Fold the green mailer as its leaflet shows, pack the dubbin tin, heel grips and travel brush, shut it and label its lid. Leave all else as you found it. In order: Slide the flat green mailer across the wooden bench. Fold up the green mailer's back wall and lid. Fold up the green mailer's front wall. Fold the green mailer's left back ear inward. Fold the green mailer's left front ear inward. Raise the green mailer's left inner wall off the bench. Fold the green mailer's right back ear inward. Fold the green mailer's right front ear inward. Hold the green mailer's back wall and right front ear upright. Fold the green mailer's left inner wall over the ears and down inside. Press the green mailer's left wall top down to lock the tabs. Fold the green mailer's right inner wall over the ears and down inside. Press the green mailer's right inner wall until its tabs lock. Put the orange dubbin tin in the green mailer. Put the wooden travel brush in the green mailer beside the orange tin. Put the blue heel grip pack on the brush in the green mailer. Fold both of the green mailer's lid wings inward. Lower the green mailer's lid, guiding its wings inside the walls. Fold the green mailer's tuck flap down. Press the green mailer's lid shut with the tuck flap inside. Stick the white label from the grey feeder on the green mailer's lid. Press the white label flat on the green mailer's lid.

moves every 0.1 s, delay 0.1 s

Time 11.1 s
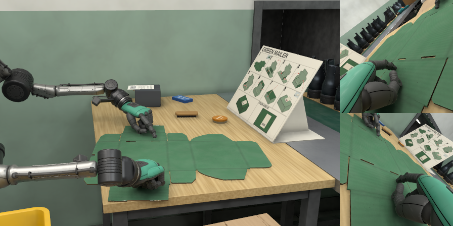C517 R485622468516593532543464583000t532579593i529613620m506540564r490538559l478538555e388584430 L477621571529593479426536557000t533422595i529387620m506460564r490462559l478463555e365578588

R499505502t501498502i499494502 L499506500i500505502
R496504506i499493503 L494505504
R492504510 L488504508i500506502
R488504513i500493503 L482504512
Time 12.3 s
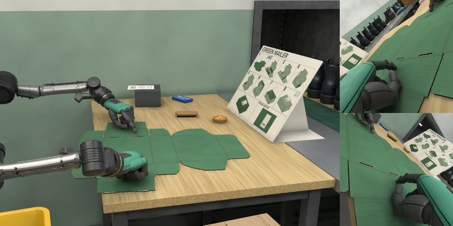C517 R473622481517593532543464583000t533577595i529610621m506540564r490538559l478538555e377587432 L458620583529593479426536556000t532422594i529387620m506460564r490462559l478463555e346582596

R485505517 L475505515
R486505516t500500501 L477505514t501501502i500513504
R487505514 L479506513
R488505512i500493503 L482506511i499514504
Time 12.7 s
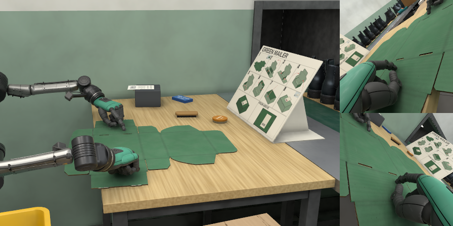C517 R468622488516593532543464583000t533577595i530610621m506540564r490538559l478538555e372588434 L448620589529593478425536556000t532422594i529388620m506460564r490462559l478463555e337582599

R490504510i500492503 L485506509
R494504507t500499500i500492503 L490506506i499514504
Rt500500499i500492503
Li499514504
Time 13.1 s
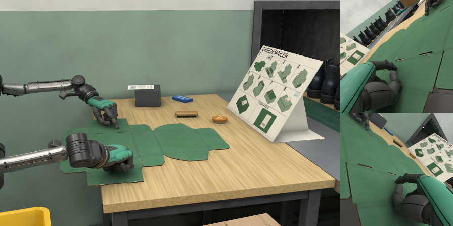C517 R464622492516593532543464583000t533578595i530610621m506540564r490538559l478538555e369588434 L443620592529593478425537556000t533422595i529389621m506460564r490462559l478463555e332582600

Lt499500500i499515504
Ri499492503
R500505501 L497506501i499515505
R501505501 L496506500
Ri500493502 L495506500i499516505
R502505501 L495506500
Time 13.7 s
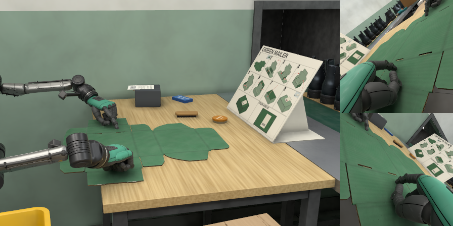C517 R464622492516593533542463583000t533578595i529610622m506540564r490538559l478538555e369588434 L442620592529593478425537556000t532422595i528388621m506460564r490462559l478463555e332582600

Ri499493502 L496506500
R502505500 L496506499
hold
Ri498493502 Li501517504
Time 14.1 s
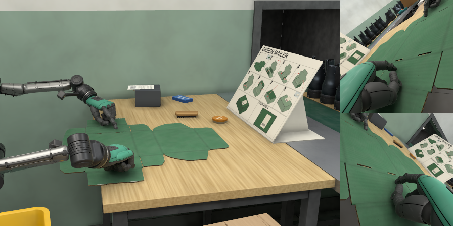C517 R465622492516593533542463583000t533578595i530610621m506540564r490538559l478538555e370588435 L441620592529593478425537555000t532422595i528389621m506460564r490462559l478463555e330582600

Ri497493502
Li501517504
R501501500i497492503 L498504499
R503485499497500501500i497492503e505500500 L498490493503499503500
R508469497498498500500i497492503 L498476484503496505500
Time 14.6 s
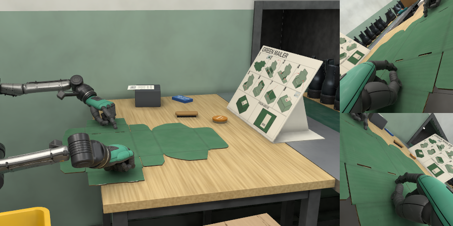C517 R465622492516593533542464583000t533578594i530610621m506540564r490538559l478538555e370588434 L441620592529593478425537555000t532422595i528391621m506460564r490462559l478463555e330582600

R518466491499494497500i499499501 L499474469504492507500i500512502
R529475485499490495500i501506498 L500480456504488508500i500493499
R539484481500487494500i501507498 L500486448504485508500i500487498e503512478
R545489479501485494500i501505498 L501488446504484509500i500487497e509517468
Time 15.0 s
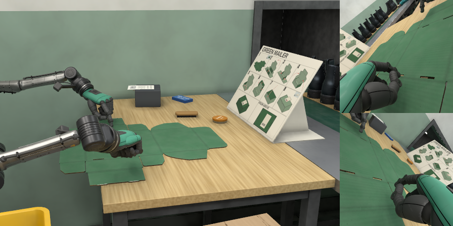C517 R472610489517593532534464587000t533578594i528605623m506540564r490538559l478538555e380586432 L440611580523596485417527548000t532422595i529405625m506460564r490462559l478463555e328582600

R547492478501484493500 L501490446504484509500i500492497
R546494479501484493500 L502489446504483509500
R538502482500487494500 L501489446504483508500
R528511486500490495500 L501489450504485508500e528505471
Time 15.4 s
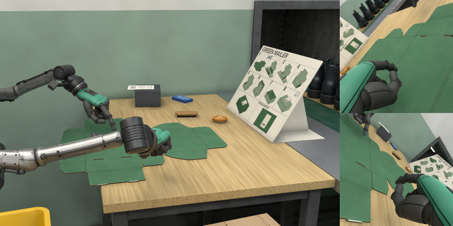C517 R494606479517591538507460591000t533578594i528610621m506540564r490538559l478538555e408577432 L441607554511599496404512525000t532422595i529390621m506460564r490462559l478463555e337590580

R515510492 L501494469503490505500e521500489
R506504498 L501498490
R500501501 L499500500
hold
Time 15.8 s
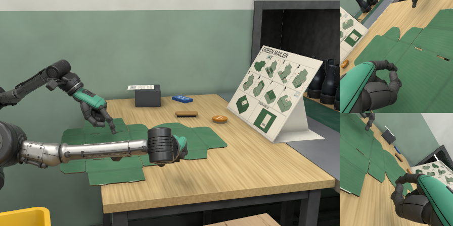C517 R500609476518590540499460592000t533578594i528610621m506540564r490538559l478538555e413574434 L441605544505600500401505513000t532422595i529390621m506460564r490462559l478463555e342590577

R499500500500500500500
hold
Lt500501502i499500501
Lt499515515i495501501m500499502
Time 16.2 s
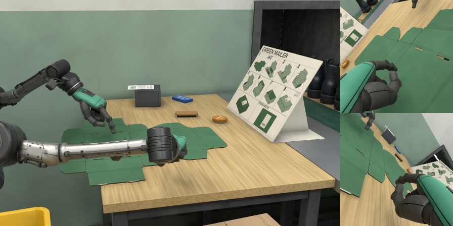C517 R499609476518590539499460592000t533578594i528610621m506540564r490538559l478538555e413574434 L441604544505600500401505514000t532422595i529390621m506460564r490462559l478463555e342590578

Lt494547530i491503502m500499505r500500502l500500501
Lt488572527i491504502m501498508r500499505l501499503
Lt487565513i493504502
Lt488545498i495502501m500498505l501500502
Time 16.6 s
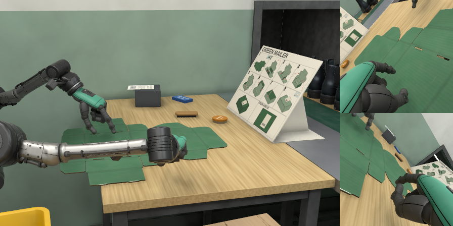C517 R499609476518590539499460592000t533578594i528610621m506540564r490538559l478538555e413574434 L441605544505600500401505514026t527466625i520392623m506459569r490462561l478462556e342590578

Lt493522495m500498503r500500502l500500501
L500500500m500499502r500499502l500500501
hold
Ri494497502 Ll501499501
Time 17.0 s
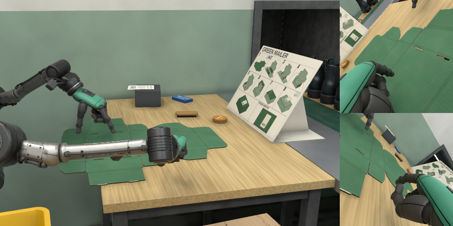C517 R499609476518590539499460592000t533578594i528610621m506540564r490538559l478538555e413574434 L441605544505600500401505514070t515511623i515394624m506457574r490461565l478462558e342590578

R500500500i495516492 Lt500501500r500499501
Ri497517491 Ll500499501
Ri500515491
Ri501511492
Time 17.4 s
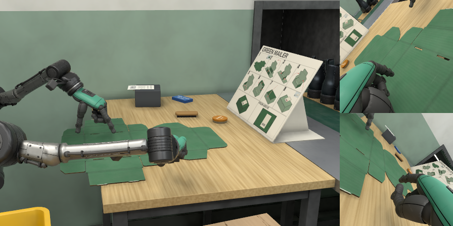C517 R499609476518590539499460592000t533578594i524622616m506540564r490538559l478538555e413574434 L441605544505600500401505514072t515513623i515394624m506457574r490460566l479461559e342590578

Ri501508494
hold
hold
hold
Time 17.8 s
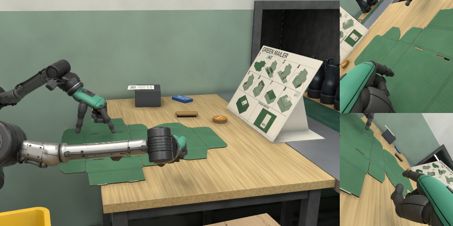C517 R499609476518590539499460592000t533578594i525634607m506540564r490538559l478538555e413574434 L441605544505600500401505514072t515513623i515394624m506457574r490460566l478461560e342590578

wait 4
L500509500
L500519500
L499524500
L499522500500500499500
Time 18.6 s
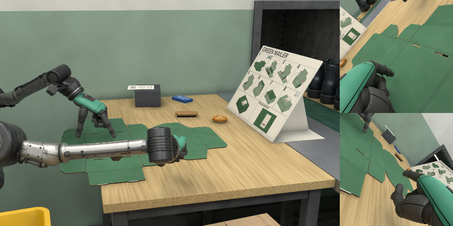C517 R499609476518590539499460592000t533578594i525634607m506540564r490538559l478538555e413574434 L441610544505600500401505514072t515513623i515394624m506457574r490460566l478461560e341590578

L499514500500500496500
L499506500501500492500
L497503500503500487500
L496504499504500484500t501498501
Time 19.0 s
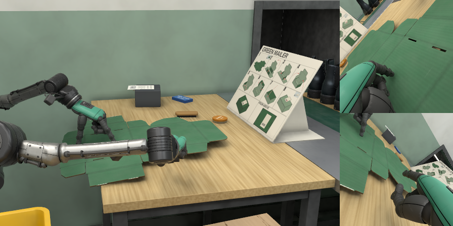C517 R499609476518590539499460592000t533578594i525634607m506540564r490538559l478538555e413574434 L441614544513599501402513514074t515514622i515394624m506457574r490460566l478461560e336590578

L496504499504500482500
L496504500504500481500t501497501
L497505500504500481500
L497505500504500481500t501497501
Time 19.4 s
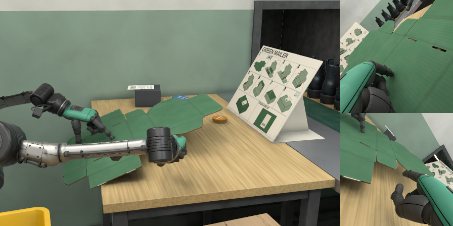C517 R499609476518590539499460592000t533578594i525634607m506540564r490538559l478538555e413574434 L440614543541591507410540516073t515514622i515394623m506457574r490460566l478461560e321590577

L498505500504500483500t501496501i500501500
R501500503500499500500 L499505500504500485500
R500500516500497498500 L500505500503500489500
R500500530501494497500 L500504500501500493500t501496502
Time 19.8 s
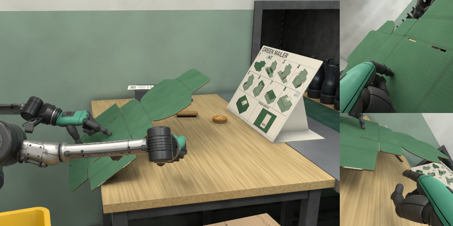C517 R499609477518590540498460592000t533578594i525634607m506540564r490538559l478538555e413574434 L439615543558581511419556519073t515513622i515394623m506457574r490460566l478461560e313589572

R499500538502493497500 L501504501t501496502
R500499540502492497500 L502503501500499499500i501503501
R499499539502492497500 Lt502495501i501505502
R500499539502492497500 L503503501i501506502
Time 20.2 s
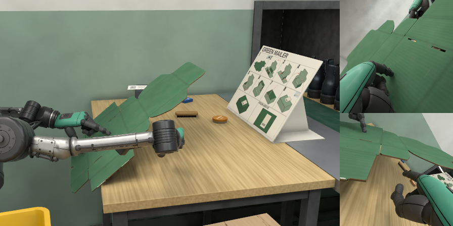C517 R499609493517588544486458590000t533578594i525634607m506540564r490538559l478538555e416574441 L439615543561578512421559518073t514513623i515394623m506457574r490460566l478461560e310589568

R499500539502493498500 L503503501500500502500i501508502
R500499536501493498500 L503502502499500504500i501509503
R500500523501495498500 L504502502498500507500i501509503
L505502502498500510500t503495502i501510503
